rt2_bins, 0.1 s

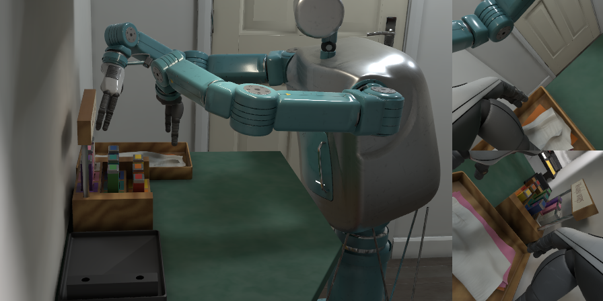R 683 -167 922, 22 -11 -97, 25 97 -6, 96, tips 15 -12 123, 21 104 125, 4 106 125. L 521 -94 892, 0 0 -100, 17 99 -1, 96, tips 15 11 123, 21 -105 125, 4 -106 126. Base. Camera 883 1522 1416, -28 -90 -32, -96 29 4

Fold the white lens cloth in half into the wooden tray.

0 124 127 133 129 129 126 0 128 128 128 128 128 128 128 128 128 126 131 133 128 128 131 0 128 128 128 128 128 128 128 128 128 128 128 128
